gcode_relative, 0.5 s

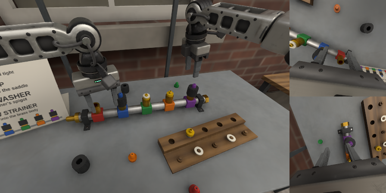R 580 -238 987, 3 -15 -99, -99 -16 0, 53. L 426 100 962, 0 0 -100, -36 93 0, 60. Base. Camera 125 -7 1248, 76 -6 -65, -8 -100 0

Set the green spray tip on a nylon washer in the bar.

T1 G91 G1 X64.7 Y0.7 Z-36.1 A-13.8 B-2.7 C35.6 S53.0
T2 G91 G1 X-64.2 Y39.1 Z-21.2 A0.2 B-0.2 C54.1 S59.9
